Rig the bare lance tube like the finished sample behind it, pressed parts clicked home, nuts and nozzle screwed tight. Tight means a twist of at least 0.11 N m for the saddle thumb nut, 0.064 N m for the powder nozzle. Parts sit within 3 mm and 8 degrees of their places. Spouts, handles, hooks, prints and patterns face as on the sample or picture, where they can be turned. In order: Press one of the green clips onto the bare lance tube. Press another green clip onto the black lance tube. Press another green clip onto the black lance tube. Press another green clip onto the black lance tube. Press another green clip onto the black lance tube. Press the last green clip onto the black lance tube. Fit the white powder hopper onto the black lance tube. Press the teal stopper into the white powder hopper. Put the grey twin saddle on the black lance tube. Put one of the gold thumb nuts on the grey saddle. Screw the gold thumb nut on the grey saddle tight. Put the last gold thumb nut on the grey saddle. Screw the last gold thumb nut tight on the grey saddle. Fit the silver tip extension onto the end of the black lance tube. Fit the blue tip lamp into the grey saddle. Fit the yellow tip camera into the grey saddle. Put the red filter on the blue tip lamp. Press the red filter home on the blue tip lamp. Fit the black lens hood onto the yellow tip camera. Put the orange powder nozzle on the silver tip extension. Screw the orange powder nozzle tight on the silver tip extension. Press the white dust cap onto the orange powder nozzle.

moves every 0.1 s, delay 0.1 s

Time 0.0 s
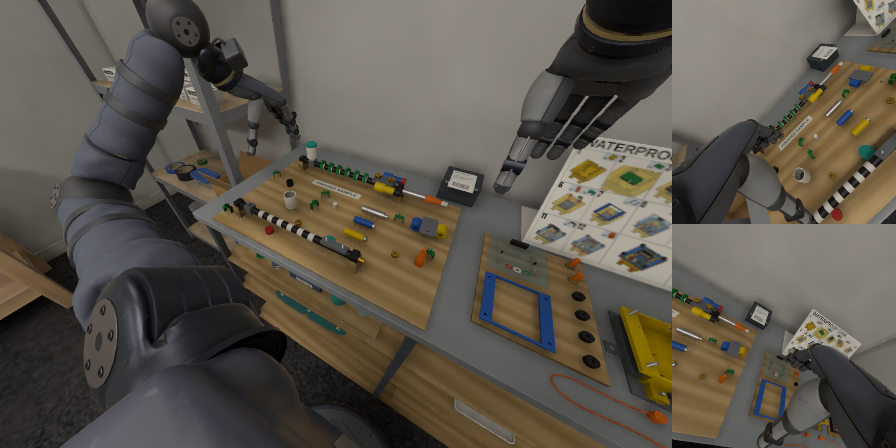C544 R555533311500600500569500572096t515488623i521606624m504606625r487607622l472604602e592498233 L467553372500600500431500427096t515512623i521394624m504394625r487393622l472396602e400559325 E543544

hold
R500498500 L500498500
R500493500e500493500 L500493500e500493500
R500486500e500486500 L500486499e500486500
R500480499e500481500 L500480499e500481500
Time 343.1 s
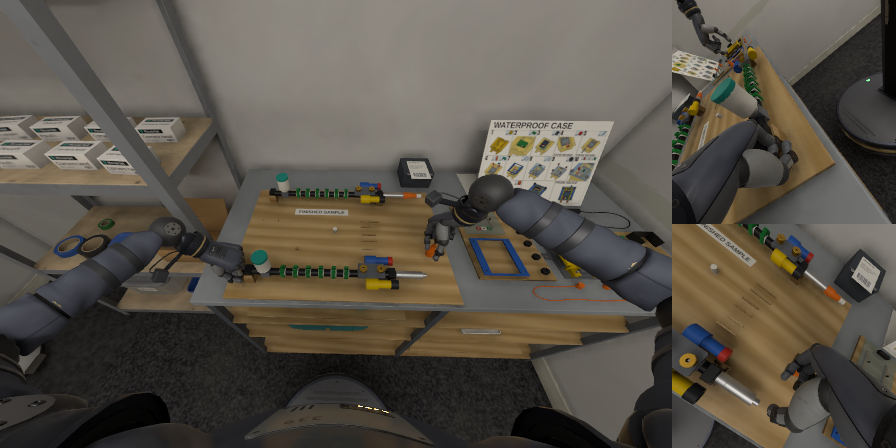C550 R567629335498592462491538592023t516520625i515573625m506543574r490541566l479539560e626576271 L427653328500600500400500503000t535435602i521458564m506460564r490463559l478463555e374589262 E502550

R504502506516481487500
R504502506516481487500
R505503506517481486500
R505504506517481486500
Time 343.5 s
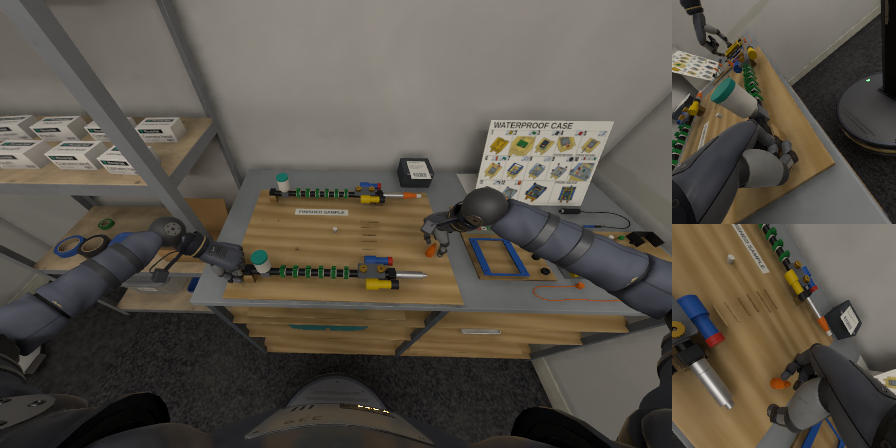C550 R570630339524596488470519593023t516520625i515573625m506543574r490541566l479539560e627576269 L427653328500600500400500503000t535435602i521458564m506460564r490463559l478463555e374589262 E502550

R505505505516482486500 Lm499500501
R505505505517482486500
R505506506517482486500
R505507505517482485500e505500488
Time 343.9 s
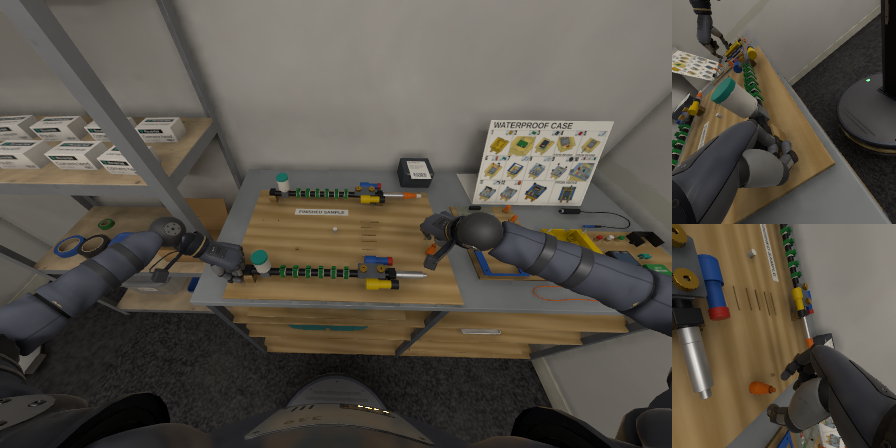C550 R573632343543588521447506585023t516520625i515573625m506543574r490541566l479539560e630577264 L427654328500600500400500503000t535435602i521458564m505460564r490463559l478463555e374589262 E502550

R505508505517483486500e505499488
R505508505516485487500
R504506503512489490500 Lm501500500
R503504502507492493500
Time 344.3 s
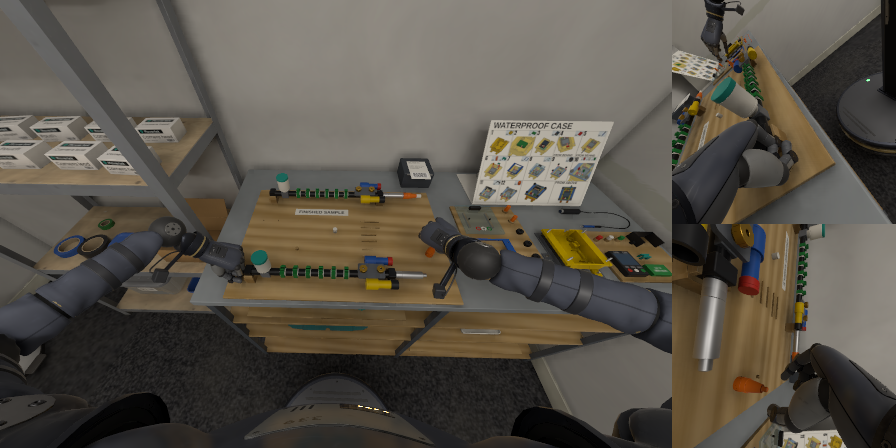C550 R575635346551569551429500571023t516520625i515573625m506543574r490541566l479539560e631578259 L427654328500600500400500503000t535435602i521458564m505460564r490463559l478463555e374589262 E502550

R502502501503496497500 Lm501499500
R501501500501499499500
hold
hold
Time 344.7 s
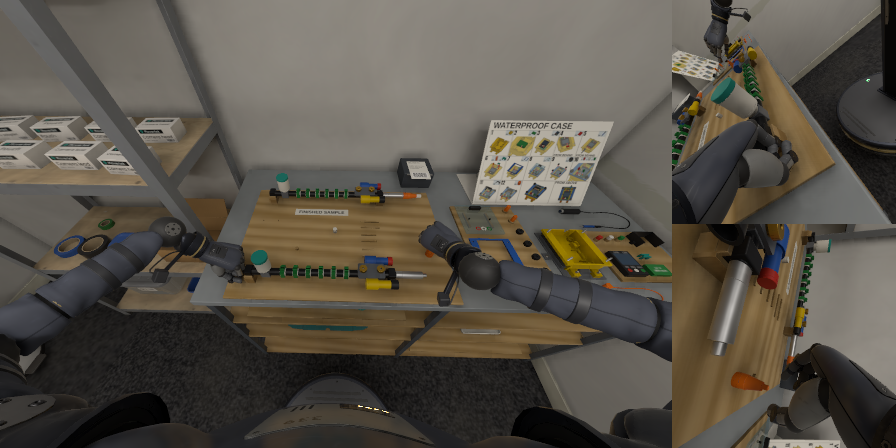C550 R576635347551564557426501567023t516520625i515573625m506543574r490541566l479539560e631578259 L427654328500600500400500503000t535435602i521458564m506460564r490463559l478463555e374589262 E502550

R500503500t500502500
R500507500t500501500i500499500
R500513500
R500518501t499500500 Lm499500501
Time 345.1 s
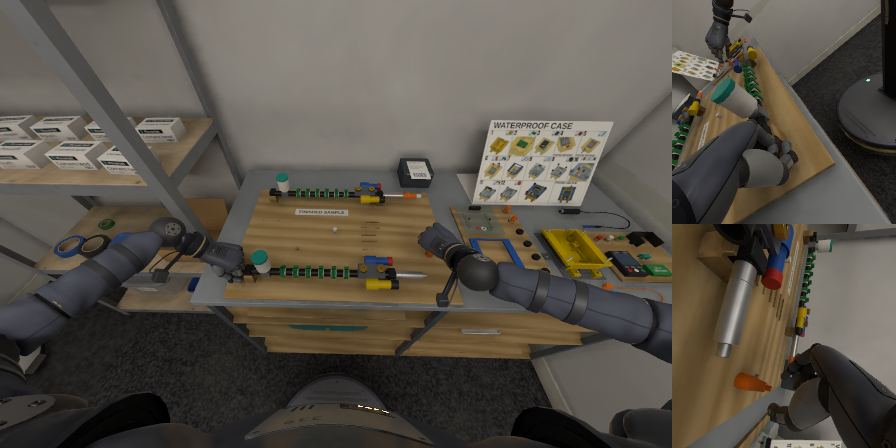C550 R576638347552564557426501567022t516522625i515573625m506543574r490541566l479539560e631579259 L427654328500600500400500503000t535435602i521458564m506459564r490463559l478463555e374589262 E502550

R500521500
R500521500
R500521500
R500519500
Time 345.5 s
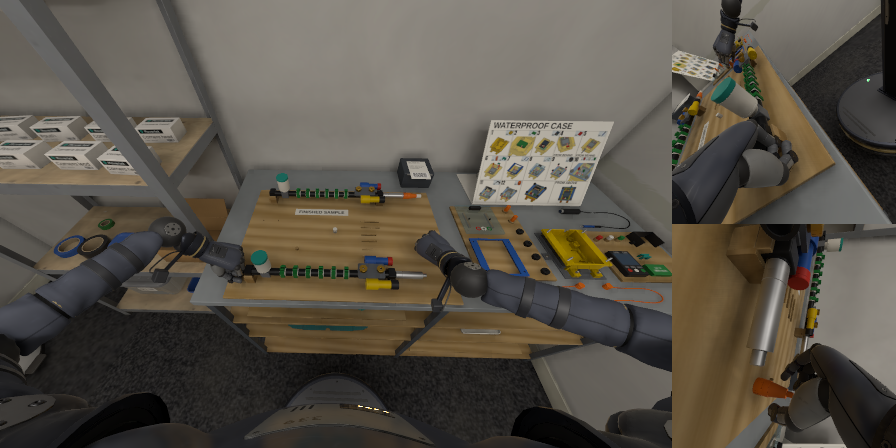C550 R576646347552564557426501567022t515522625i515573625m506543574r490541566l479539560e629583259 L427654328500600500400500503000t535435602i521458564m505460564r490463559l478463555e374589262 E502550

R500515499
R501509500
R500504500
R500501500 Lm501500500
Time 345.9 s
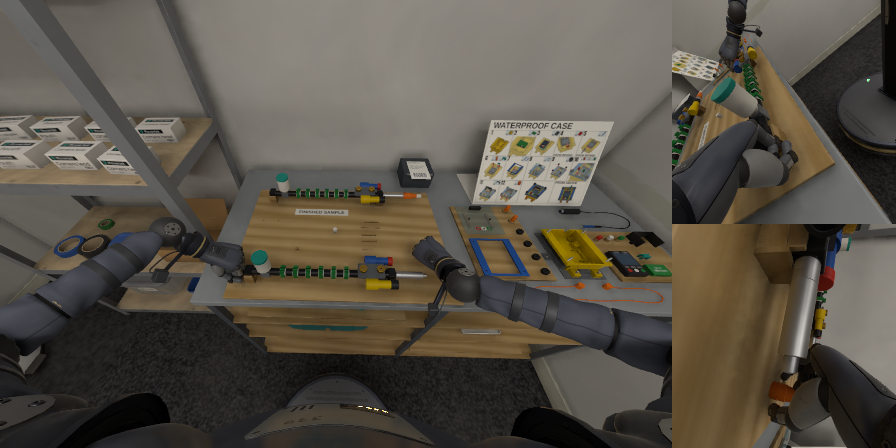C550 R576652347551564557426501567022t515522625i515573625m506543574r490541566l479539560e627586259 L427654328500600500400500503000t535435602i521458564m505460564r490463559l478463555e374589262 E502550

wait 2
R501501500t500509500i500492500 L498499500
Rt500513500i500488500 L496497500
R500501500i500488500 L492493500
Rt500504499i500496499l500500499 L490487500
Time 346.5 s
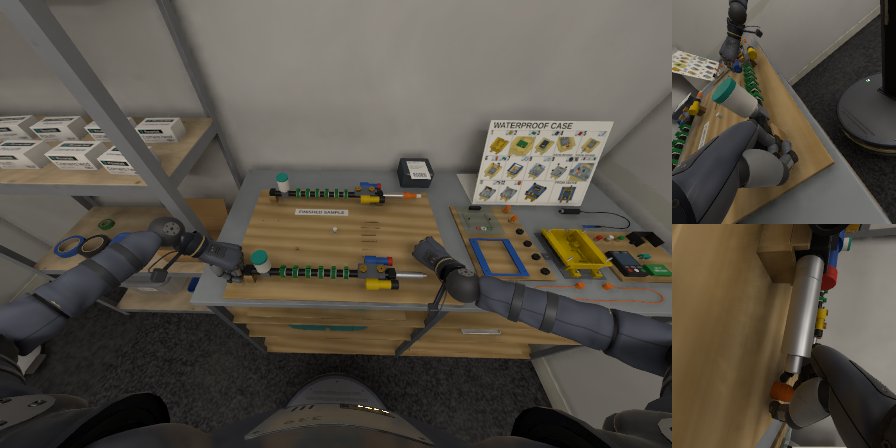C550 R576652347551564557426501567010t515530625i515565626m506543574r490541566l479539560e627587259 L426653328500600500400500503000t535435602i521458564m506460564r490463559l478463555e374588261 E502550

Rt501507497i501494497m500500498r500500498l500500498 L492478500
R500499500t502511496i502490496m500500497r500500497l500500497 L496471500
R500496500 L500466501
R500491499500500501500t501511497m500500497r500500497l501501497 L504465500
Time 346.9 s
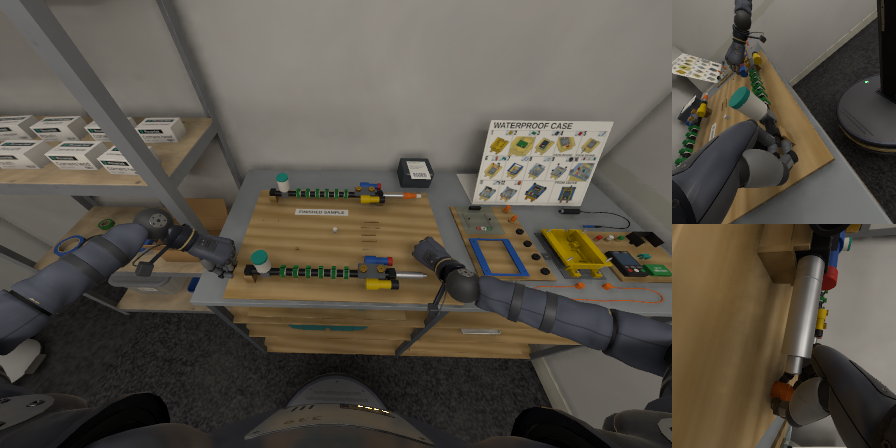C550 R576652347552564557426501567009t515530624i516564625m506544572r490541564l479539557e627586259 L423642328500600500400500503000t535435602i521458564m506460564r490463559l478463555e371583260 E502550

R499486498499501504500m500500497r500500497 L513468499
R498482497497503507500m500500497l501501498 L523472498
R500484495493506512500m500500497r500500497l500500498 L536478498
R500488493490508518500 L546483497e509507517
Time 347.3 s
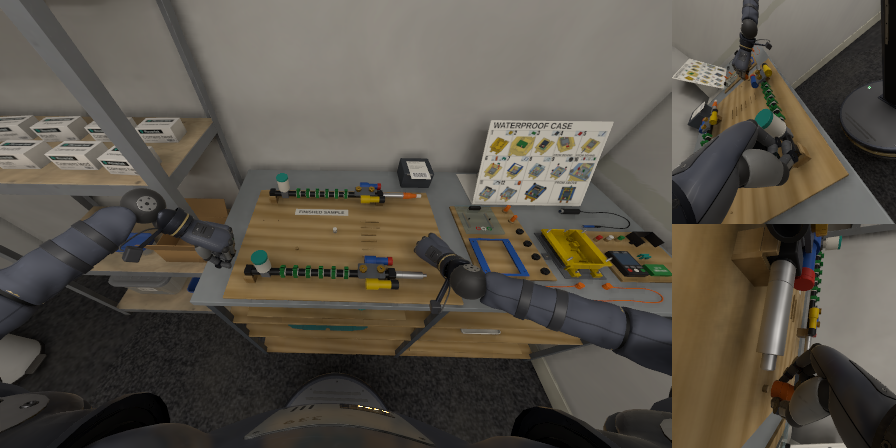C550 R576647346549568554427498568008t515531624i516564625m506544569r490541561l479540555e629583258 L429630328500600500400500503000t535435602i521458564m506460564r490463559l478463555e371581262 E502550

R500491491489509522500m500500497r500501497l500500498 L551486497501500500500
R500493489489510523500 L552488497
R500495489489510523500m500500497r500501498l500501498 L552490496
R500496489489511523500 L552490497
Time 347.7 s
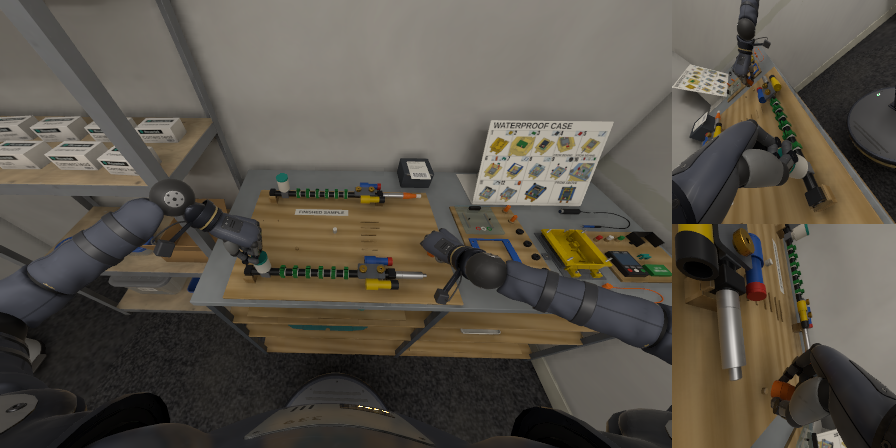C550 R574643341528590534441488580008t515531624i516564625m506544565r490541558l479541553e633576254 L453623326499600501400499503000t535435602i521458564m506460564r490463559l478463555e379587274 E502550

R500497489488511522500m500501498r500501498 L552491497
R500498488488511522500 L552493497501500499500
R500498489489511523500 L553494497
R500499488490511523500 L553494496
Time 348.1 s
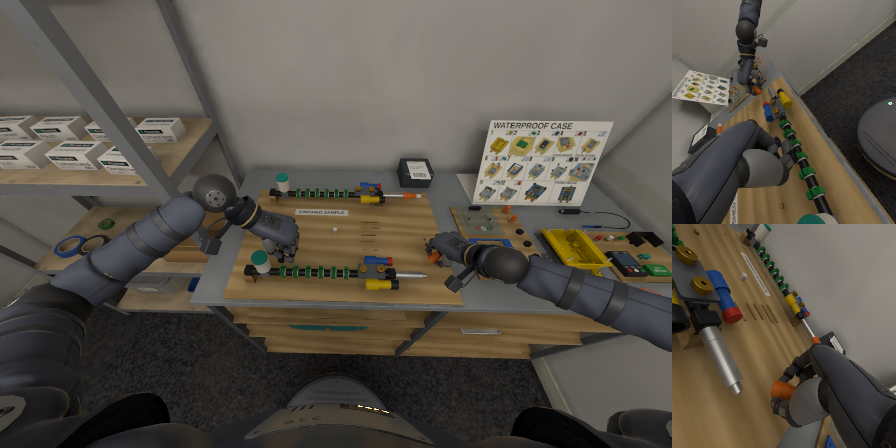C550 R573643336503598518458485589009t515531624i516564625m506545563r490542556l478541551e635572251 L473620325500600501400500503000t535435602i521458564m506460564r490463559l478463555e388592283 E502550

R500501488490511523500 L552495496
R501502488489512523500 L552497497501500500500
R501503487489512522500 L551500497
R500503488489512522500 L547503497
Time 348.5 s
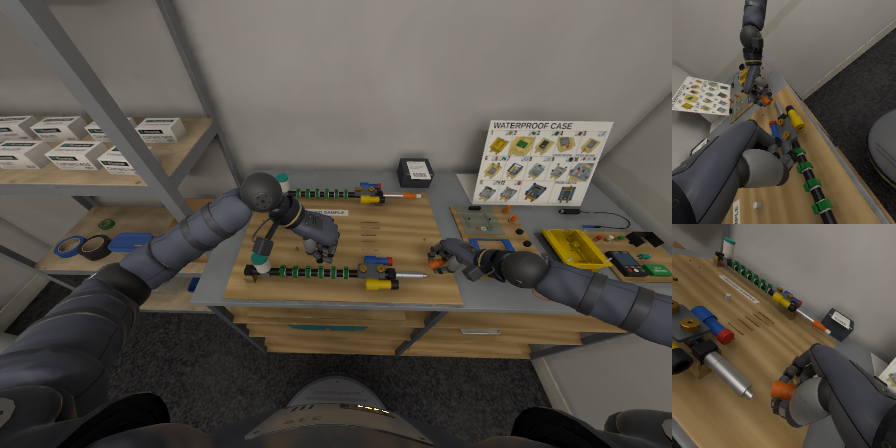C550 R572643330467594504482490598009t515531624i516564625m506545563r490542556l478541551e637567245 L499618323500600502400499504000t535435602i521458564m506460564r490463559l478463555e409598297 E502550

R500504488490512521500 L536511497
R499505489491511520500 L524520498
R500504492493508515500 L511527499
R500502496496506509500 L503530500
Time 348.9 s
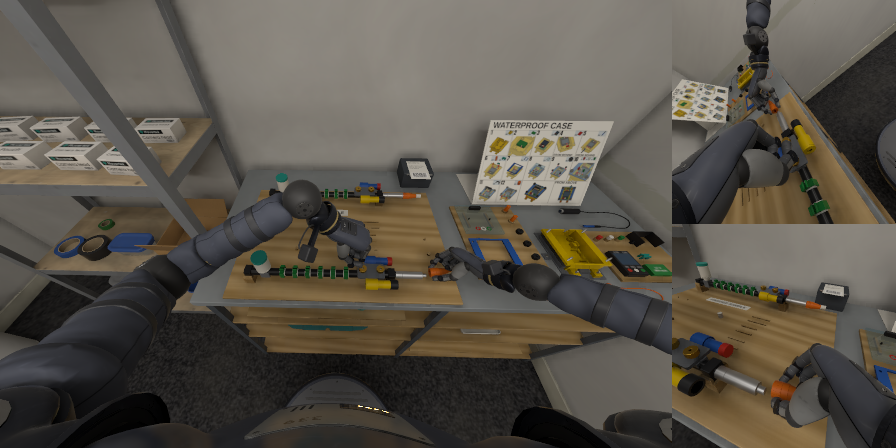C550 R571644325443582500499500600009t515531624i516564625m506545563r490542556l478541551e637565243 L512623323499600502400499503000t535435602i521458564m506460564r490463559l478463555e418600299 E502550

R499501498498503505500 L499531500
R499501499 L499530500
L500525500
L501520499
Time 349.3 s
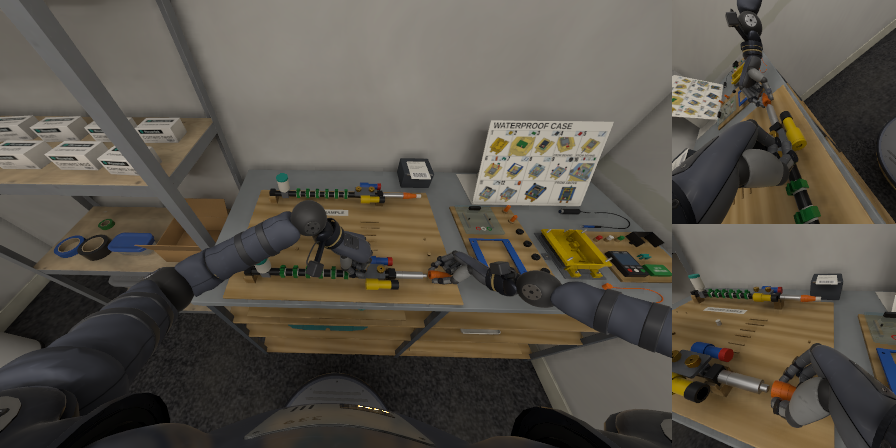C550 R571644324435576500504503600009t515531624i516564625m506545563r490542556l478541551e638565243 L513638322500600502400500504000t535435602i521458564m506460564r490463559l478463555e418606294 E502550

L502515500
L502512500
L501508500
L500509500
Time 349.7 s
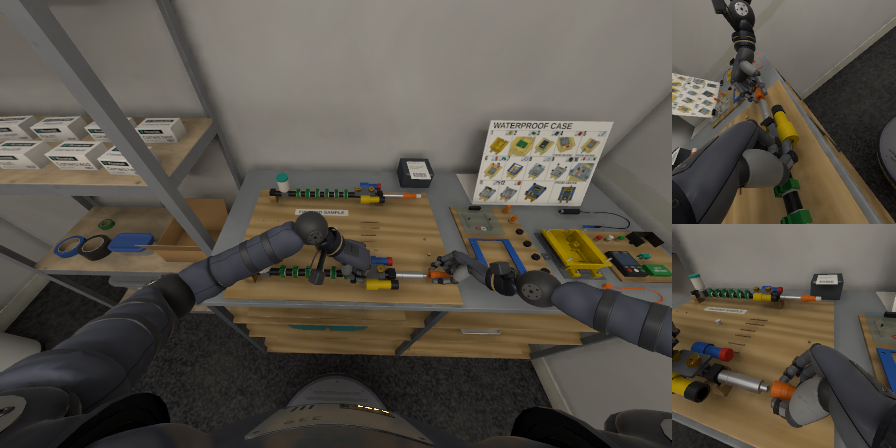C550 R571644324435576500504503600009t515531624i516564625m506545563r490542556l478541551e638565243 L514643323500600503400500504000t535435602i521458564m506460563r490463559l478463555e419608293 E502550

Lm499499501
L499509500m499499502
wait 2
Lm500499503
hold
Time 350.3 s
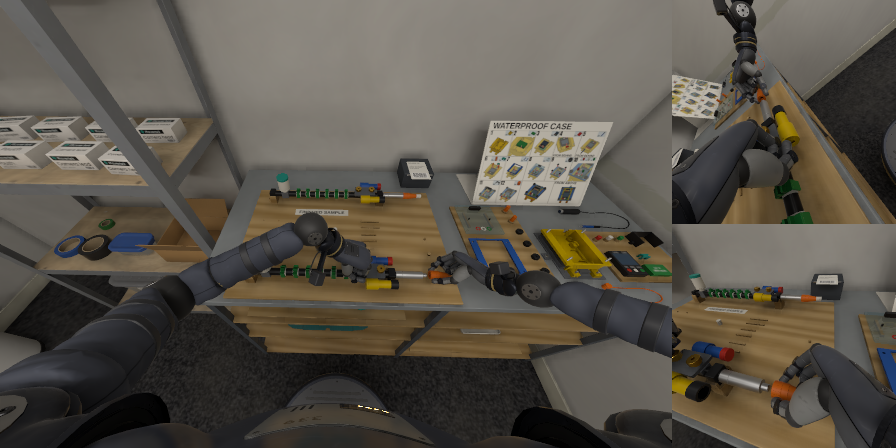C550 R571644324435576500504503600009t515531624i516564625m506545563r490542556l478541551e638565244 L514643323502600504400502503000t535435602i521458564m505461562r490463559l478463555e419608293 E502550

Lm500498503
R500501502 Lm500498504
hold
Lm500498504
Lm500498504
Lm500498504
R500501501
R498502501 Lm500498504
